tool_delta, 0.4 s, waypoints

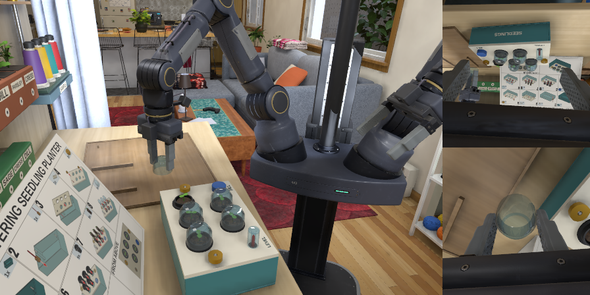R -146 372 729, 0 100 0, 82 1 -57, 47. L 319 241 586, -68 74 -6, 8 0 -100, 110. Base. Camera 1364, 1 41 91, 100 -2 0

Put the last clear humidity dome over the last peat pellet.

R452603485500500492498 L500500500 B500500500
